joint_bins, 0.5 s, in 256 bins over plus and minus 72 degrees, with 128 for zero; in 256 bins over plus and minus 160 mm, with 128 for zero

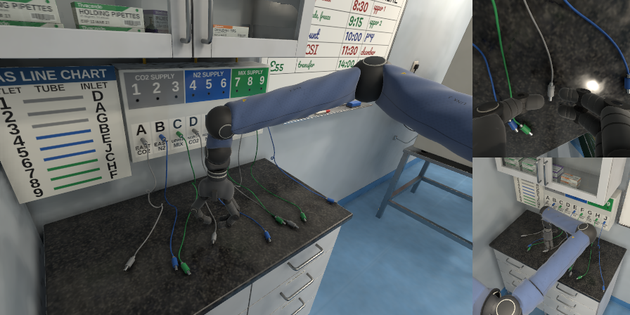R joints 103 24 -114 91 -70 15 -66, 823 -85 64, -5 5 -100, -75 -67 0, 22, tips 0 -23 159, 15 21 160, -15 22 160. Torso joints 685. Base. Camera 367 319 644, 60 -64 -47, -70 -71 7

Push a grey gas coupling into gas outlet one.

123 127 125 126 133 124 128 38 128 128 128 128 128 128 128 128 128 128 128 128 128
